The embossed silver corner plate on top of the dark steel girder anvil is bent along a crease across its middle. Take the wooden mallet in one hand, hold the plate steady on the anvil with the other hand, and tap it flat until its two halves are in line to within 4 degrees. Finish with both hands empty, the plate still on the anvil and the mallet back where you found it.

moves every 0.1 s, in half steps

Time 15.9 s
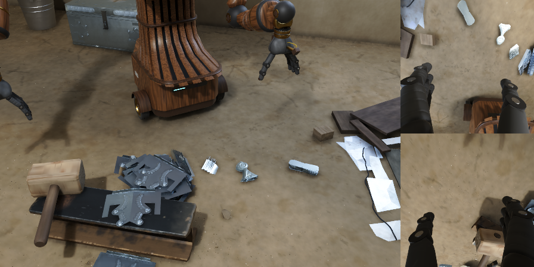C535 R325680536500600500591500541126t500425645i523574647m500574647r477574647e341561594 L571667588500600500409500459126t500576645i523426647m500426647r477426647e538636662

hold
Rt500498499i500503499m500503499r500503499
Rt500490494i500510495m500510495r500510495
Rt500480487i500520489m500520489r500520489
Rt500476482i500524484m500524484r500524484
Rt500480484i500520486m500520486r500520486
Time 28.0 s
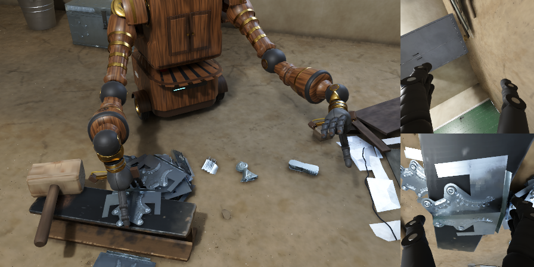C535 R440717466517598497499503600126t500413638i523584640m500584640r477584640e418668552 L600677478480524405552585510126t500576645i523426647m500426647r477426647e570665609

Rt500512507i500490506m500490506r500490506
Rt500511505i500490504m500490504r500490504
Rt500502501i500498501m500498501r500498501
Rt500504501i500499500m500499500r500499500
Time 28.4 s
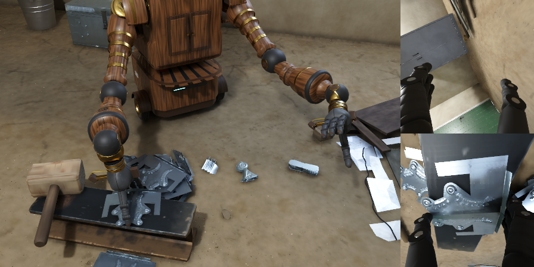C535 R440717466517598497499503600126t500422643i523575645m500575645r477575645e418668552 L600677478480524405552585510126t500576645i523426647m500426647r477426647e570665609

Rt500506502
Ri500498501m500498501r500498501
Rt500507503i500496502m500496502r500496502
Rt500508504i500493503m500493503r500493503
hold
R503500501
R509502499t500509504i500496502m500496502r500496502
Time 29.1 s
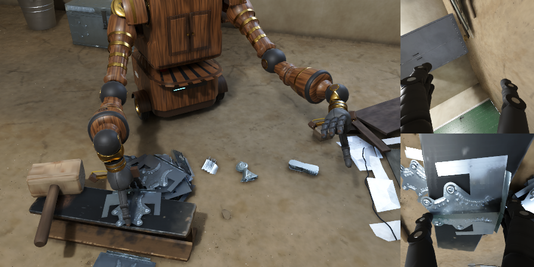C535 R440717466517598497499504600126t500423644i523574646m500574646r477573646e418668552 L600677478480524405552585510126t500576645i523426647m500426647r477426647e570665609

R519502500
R533502500500498500500
R548502498500496500500
R560502498
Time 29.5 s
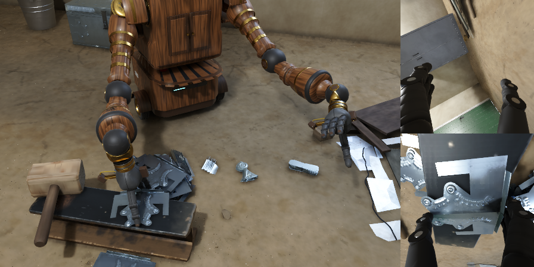C535 R448717465517598496497504600126t500423644i523574646m500574646r477574647e422668552 L600677478480524405552585510126t500576645i523426647m500426647r477426647e570665609

R570502499500496500500
R572502498500496500500
R571502496500496500500
R569504497
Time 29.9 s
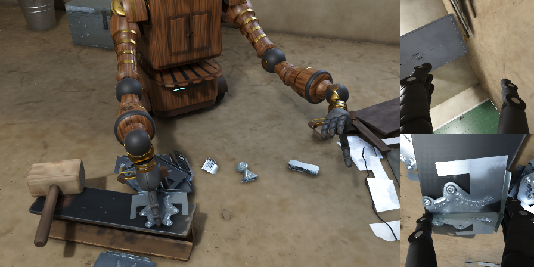C535 R463717464518598497494504600126t500423644i523574646m500574646r477574647e433664550 L600677478480524405552585510126t500576645i523426647m500426647r477426647e570665609

R567504498500496500500
R563506498
R560506498500498500500
R550504497500498500500
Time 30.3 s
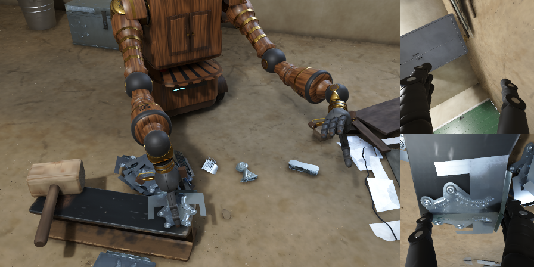C535 R477718464518598497492504600126t500423644i523574646m500574646r477574647e442658548 L600677478480524405552585510126t500576645i523426647m500426647r477426647e570665609

R542504500
R528502499500498500500
R519502500
Rt500505502m500499501
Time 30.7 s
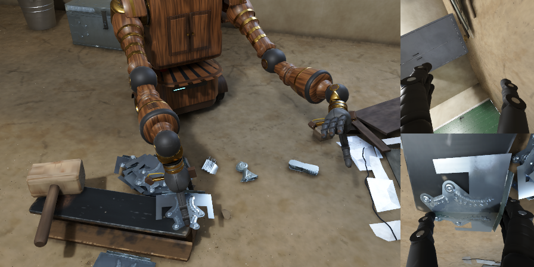C535 R483718464517598497491505600126t500427646i523573647m500572648r477571648e447652547 L600677478480524405552585510126t500576645i523426647m500426647r477426647e570665609

Rt500504501i500497501m500498500
hold
Rm500498500
Ri500497501m500499500r500499500
R501502502503498501500
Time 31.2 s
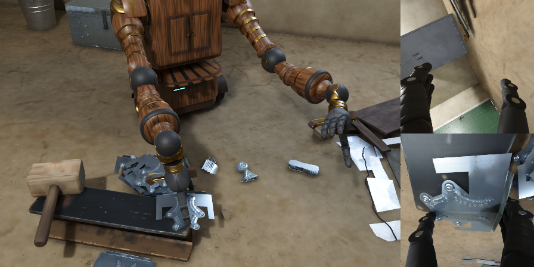C535 R483718464518598497491505599125t500428646i523572647m500570647r477570648e447652547 L600677478480524405552585510126t500576645i523426647m500426647r477426647e570665609

R502502503503496501500r500499500
R503502505502494499500r500499500
R503502505t500503501m500499500
Ri500498500
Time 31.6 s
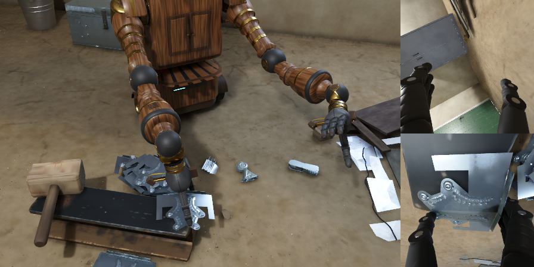C535 R483718464518598498488504599123t500429646i523571648m500569648r477569648e447651547 L600677478480524405552585510126t500576645i523426647m500426647r477426647e570665609

hold
Rt500504501i500498500m500499500
Rt500505502r500499500
Ri500498501
Rt500500499i500502499m500503499r500503498
Rt500491496i500509496m500511496r500511495
Rt500486493i500514494m500515494r500515493
R499500503t500485493i500513494m500513494r500513494
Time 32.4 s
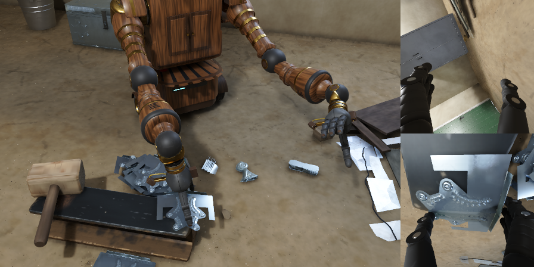C535 R483718464518598498488504599126t500424644i523576645m500576645r477576645e447651547 L600677478480524405552585510126t500576645i523426647m500426647r477426647e570665609

Rt500487493
Rt500494496
Rt500498499
Rt500501500
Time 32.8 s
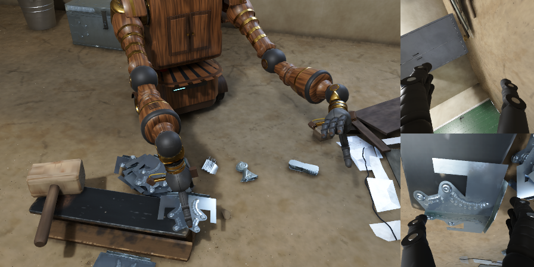C535 R483718465518598499488504599126t500413638i523584641m500584641r477583641e447651547 L600677478480524405552585510126t500576645i523426647m500426647r477426647e570665609

hold
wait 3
R502500499499500498500t500491493i500509493m500509493r500509493
R505502497498502497500t500485489i500515490m500515490r500515490
R510504496498504497500r500514491
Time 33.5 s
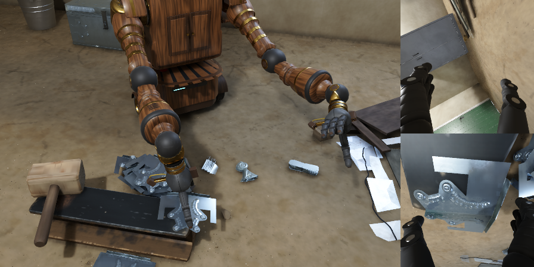C535 R484719464519598497489505599126t500407633i523594634m500593635r477593635e447652547 L600677478480524405552585510126t500576645i523426647m500426647r477426647e570665609

R511506495497506495500
R511506495496506493500t500496496
R511506495496508493500
R513504494496508493500
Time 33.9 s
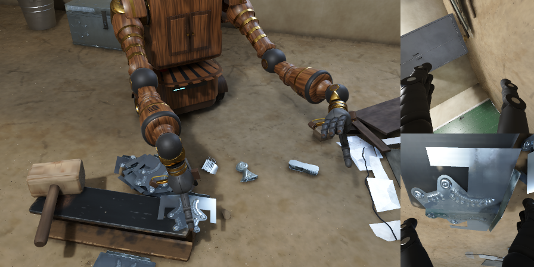C535 R487720463524597494495508600126t500401628i523599631m500598631r477598631e447654548 L600677478480524405552585510126t500576645i523426647m500426647r477426647e570665609

R513506494496506493500
R512506493497506495500
R510506494497506495500
R511504495496506493500
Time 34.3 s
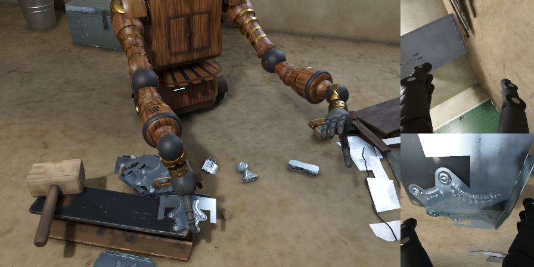C535 R490721462527596490500511599126t500401628i523599631m500598631r477598631e447655548 L600677478480524405552585510126t500576645i523426647m500426647r477426647e570665609

R511510495496506493500
R507516496
R503520498499502498500
R501522502
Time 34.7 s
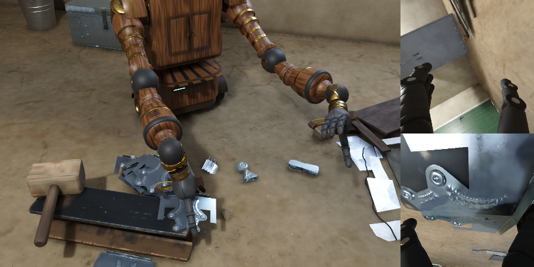C535 R491725461530595488503512599126t500401628i523599631m500598631r477598631e448655548 L600677478480524405552585510126t500576645i523426647m500426647r477426647e570665609

R500520504
R501514509
R503504512
R504500514
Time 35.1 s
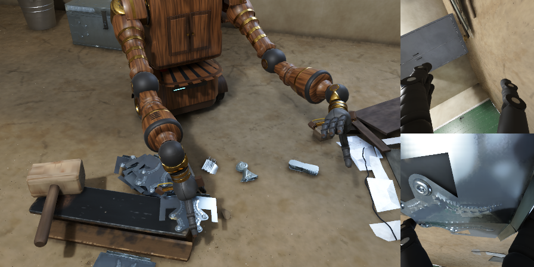C535 R491728463530595488503512599126t500400628i523599631m500598631r477598631e447659550 L600677478480524405552585510126t500576645i523426647m500426647r477426647e570665609

R506500513
R505500511
R503498508
R501498506
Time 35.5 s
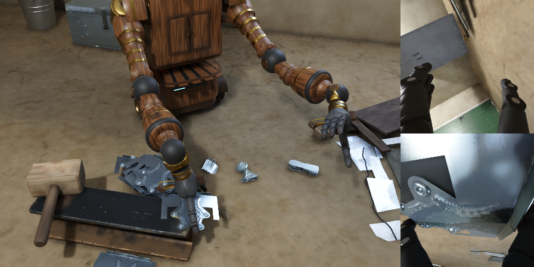C535 R492728465529595488503512599126t500400628i523599631m500598631r477598631e447664553 L600677478480524405552585510126t500576645i523426647m500426647r477426647e570665609

hold
hold
hold
R500498496
R499496494
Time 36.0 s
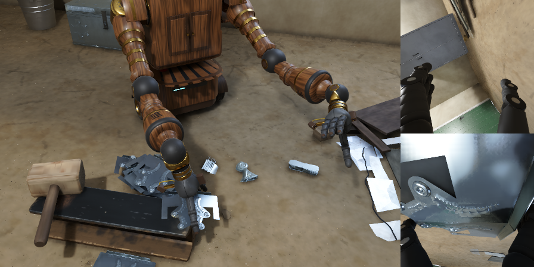C535 R492728465530595488503512599126t500400628i523599631m500598631r477598631e447664553 L600677478480524405552585510126t500576645i523426647m500426647r477426647e570665609

R497478495
R497460495
R498440497
R499430498
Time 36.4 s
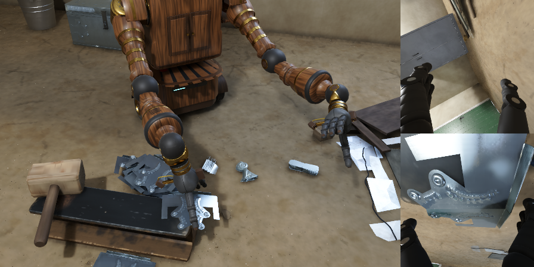C535 R492720464530595488503512599126t500400628i523599631m500598631r477598631e447663552 L600677478480524405552585510126t500576645i523426647m500426647r477426647e570665609

R500440500
R500456500
R500478500
R500492500
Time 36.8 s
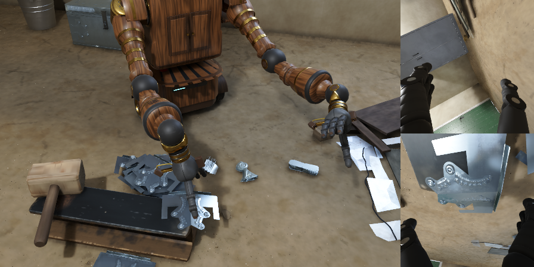C535 R492710464530595487503512599126t500400628i523599631m500598631r477598631e446662552 L600677478480524405552585510126t500576645i523426647m500426647r477426647e570665609

hold
hold
R490492504500502500500t500504504i500495503m500495503r500496503 L492506498501500502500t500496500i500504500m500504500r500504500
R480480506499502503500t500512510i500487508m500487508r500487508 L478516495502502503500t500488500i500512500m500512500r500512500
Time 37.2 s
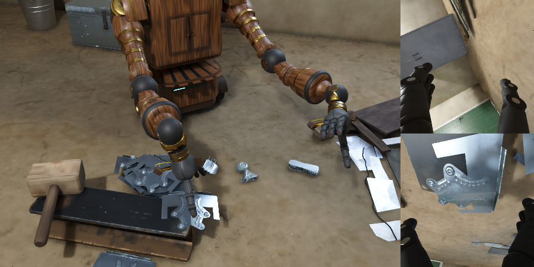C535 R490709464529595487504512599126t500401629i523597632m500596632r477597632e446663552 L598678478480524405551585511126t500574645i523428647m500428647r477428647e570665609

R464466511499504506500t500512510i500487508m500487508 L461528491505504504500t500488500i500512500m500512500r500512500
R449452516499504506500t500513510i500489508m500489508r500490507 L449538490507504507500t500490500i500511500m500511500r500511500
R431446522498506508500t500513509i500488508m500488508r500490507 L433548488509506511500t500493500i500511500m500511500r500511500
R421442524497506511500t500514508i500488507m500489507r500488507 L422554488510508512500t500494500i500511500m500511500r500511500
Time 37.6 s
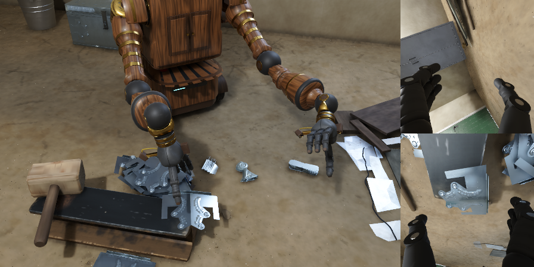C535 R478698468523596484507514599126t500415640i523582642m500582642r477584641e440669554 L586688475474528407546588513101t500562646i523443647m500443647r477443647e565666607

R413450526496506512500t500514506i500486506m500487506r500486506 L415554489510508512500t500494500i500511500m500511500r500511500
R407462528495504515500t500508504i500498501m500498501r500497502 L416554491512508511500t500493500i500511500m500511500r500511500
R400476529493504516500t500511504i500496502m500495502r500495502 L416554494511510510500t500492499i500511500m500511500r500511500
R399486530491504515500t500500501i500495501m500495501r500497501 L412550496509510511500t500492499i500511500m500511500r500511500
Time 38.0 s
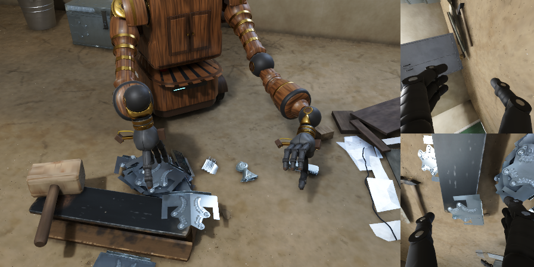C535 R457691474512597478509521597126t500427645i523575646m500574646r477575646e427675557 L567700474465532412539590517080t500554645i523456647m500456647r477456647e558667604

R397496531491502513500t500503500r500496501 L412550499512508511500t500491500i500512500m500512500r500512500
R397498531491502513500t500499499r500495500 L411546501512508511500t500490500i500510500m500510500r500510500
R395500533492500514500t500502499r500497500 L411544504511510510500t500490500i500505500m500505500r500505500
R397500531495500515500t500509503i500495501m500495501r500494502 L410544507511510510500t500490500i500504500m500504500r500504500
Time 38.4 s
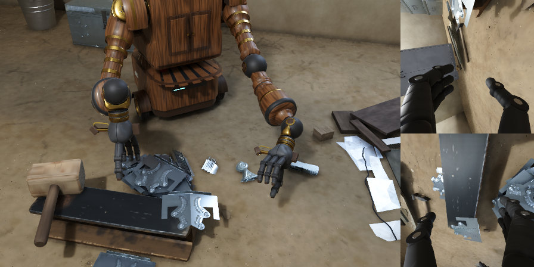C535 R434691481503596471507528596123t500428645i523569647m500569647r477569646e406680563 L547711474457536417533592523061t500544645i523466647m500466647r477466647e550667602

R396500530499498517500t500521505i500489503m500489503r500489503 L409540510511510510500t500490500
R399500530501496521500t500500499i500501500m500500499r500501500 L409540512510508508500t500498499i500503499m500503499r500503499
R400504529502496525500t500495498r500503499 L418534512510508508500t500488498i500508499m500508499r500508499
R402506528502496529500m500506498 L433526509509508506500t500495500i500500499m500500499r500500499
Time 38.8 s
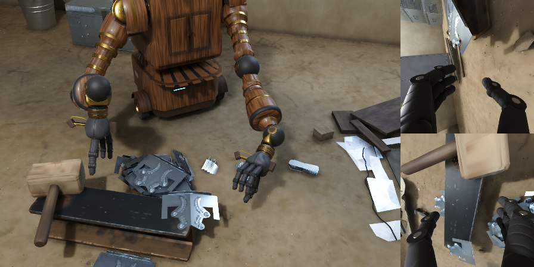C535 R411691487487595471500529596116t500433646i523567647m500567647r477567647e385677570 L528719476449539423529592528047t500536644i523471646m500471646r477471646e543668601

R405506529504494533500 L451516509505506504500t500490498i500504499m500504499r500504499
R411508527507494533500 L469512507502504503500t500499500i500496500m500496500r500496500
R423506524509494530500 L485504507
R436502521510494524500 L494498501501500502500t500502501i500497501m500497501r500497501
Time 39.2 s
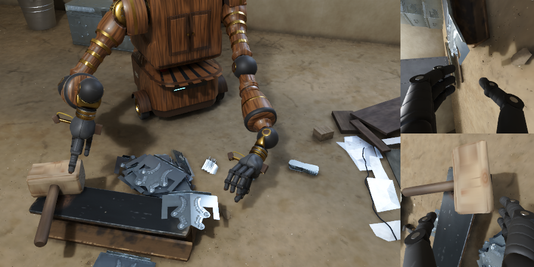C535 R393693493467591474488523597122t500430645i523569647m500569647r477569647e373673576 L523721478447539425527592529046t500532644i523469646m500469646r477469646e540668601

R452500514509496518500 L496500498
R468500509506498513500 L498498497
R483500506 L499498498
hold
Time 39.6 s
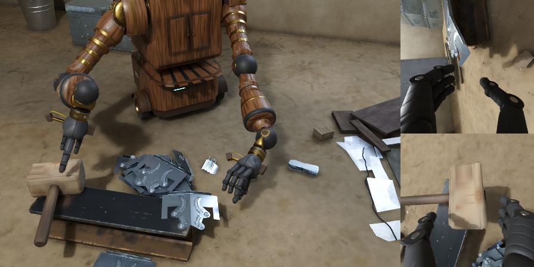C535 R386693495461589477485519597122t500429645i523569647m500569647r477569647e369671578 L521721478446539425527592529048t500533645i523468647m500468647r477468647e540666600

L503500501
L506500501
hold
R500500500 Lt500502500i500498500m500498500r500498500
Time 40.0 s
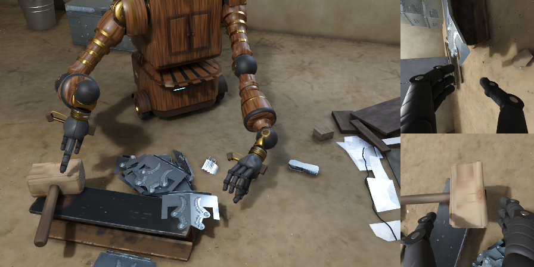C535 R387693494461589477485518597122t500429645i523569647m500569647r477569647e370672577 L522721478447539425527592529048t500534645i523468647m500468647r477468647e540667600

R499506498502502499500 L494500499502502499500
R500512496503502501500 L488500500
R501520494506504501500 L477498500501502502500
R500528493507504500500 L468504501504504502500
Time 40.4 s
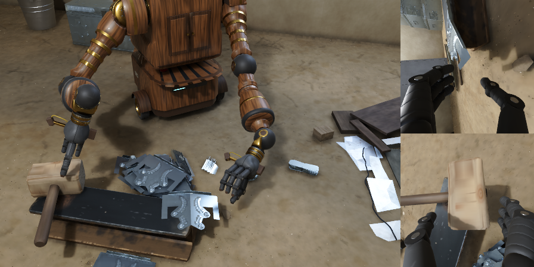C535 R387697493460590481487515598122t500429645i523569647m500569647r477569647e373674576 L518722478445540426527592530051t500535645i523466647m500466647r477466647e540666600

R497534492504504500500 L462498500503506501500
R496534493504504500500 L460498504503506501500
R495532496 L463500504502504503500
R494524494501502502500 L471498502502504503500
